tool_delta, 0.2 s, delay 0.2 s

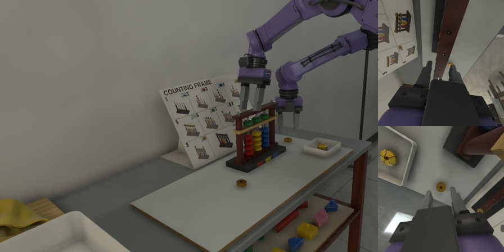R 348 399 1177, 0 100 0, -99 0 13, 46. L 178 259 1016, -19 97 -18, 68 0 -73, 44. Base. Camera 466, -2 29 96, 100 8 0

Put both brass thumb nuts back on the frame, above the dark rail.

R500500500 L445527495495509467500 B500500500
